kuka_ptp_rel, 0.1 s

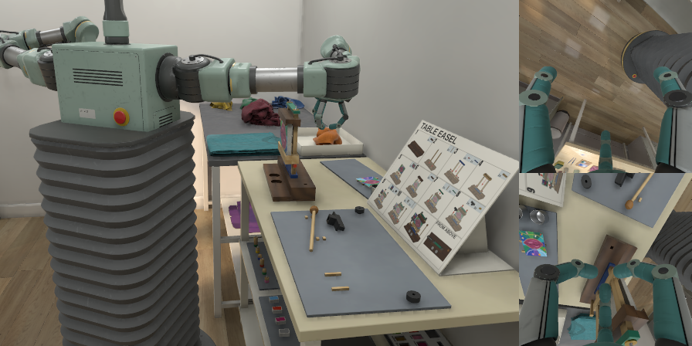R joints 106 84 -96 102 143 -126 -44, 366 -503 243, -6 7 -100, -30 95 9, 25, tips 0 -20 132, 18 10 133, -18 10 133. L joints 106 76 -86 132 -119 128 -78, 322 350 281, -1 0 -100, 0 -100 0, 142, tips 0 82 146, 72 -41 146, -72 -41 146. Torso joints 393. Base. Camera -1000 -752 571, 89 30 -33, 33 -94 2

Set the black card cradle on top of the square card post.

R: PTP_REL {A1 -2.12, A2 2.35, A3 -0.92, A4 0.92, A5 -3.18, A6 2.28, A7 -3.16}
R: GRIP(25.9)
